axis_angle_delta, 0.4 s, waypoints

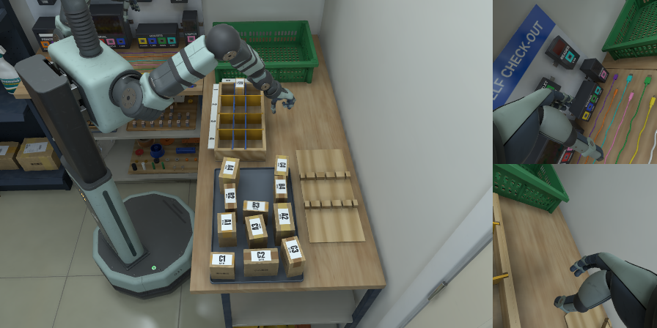R 548 -342 139, 0 0 -100, 96 -26 0, 49, tips 13 9 105, 20 70 106, 6 70 105, -8 34 55. L 398 389 282, 1 0 -100, -88 -47 -1, 81, tips 13 10 103, 18 -89 104, 3 -89 105, -11 -90 102. Base. Camera -290 -1033 1098, 44 47 -77, 72 -69 0

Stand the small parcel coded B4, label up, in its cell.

right position: 0.0 0.0 0.1; gripper: 4.9; thumb: 0.0 0.0 0.0; index: 0.0 0.1 0.0; middle: 0.0 0.1 0.0; ring: 0.0 0.0 0.0
left rotation: -0.99 -0.10 -0.13 0.1
base: 0.5 2.9 -8.2
